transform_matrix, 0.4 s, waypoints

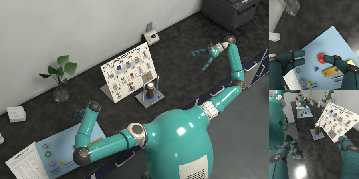R 417 -379 1145, 9 83 -55, 100 -8 4, 126, tips 0 -75 146, 12 74 147, -12 74 147. L 380 456 977, 40 25 -88, -45 -79 -43, 42, tips 0 30 130, 12 -29 131, -12 -29 130. Base. Camera -676 599 2467, 59 -28 -76, -40 -92 2
right matrix: 0.015 0.996 0.091 0.417 0.546 -0.084 0.833 -0.379 0.837 0.037 -0.545 1.145; gripper: 0.126; thumb: 0.000 -0.075 0.146; index: 0.012 0.074 0.147; middle: -0.012 0.074 0.147
left matrix: 0.799 -0.448 0.402 0.380 -0.566 -0.785 0.251 0.456 0.203 -0.428 -0.881 0.977; gripper: 0.042; thumb: 0.000 0.030 0.130; index: 0.012 -0.029 0.131; middle: -0.012 -0.029 0.130
base: 0.000 0.000 0.000

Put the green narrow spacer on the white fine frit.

right matrix: 0.015 0.996 0.090 0.417 0.547 -0.084 0.833 -0.379 0.837 0.037 -0.546 1.145
left matrix: 0.844 -0.491 0.217 0.343 -0.531 -0.823 0.202 0.594 0.079 -0.285 -0.955 0.919; middle: -0.012 -0.030 0.131
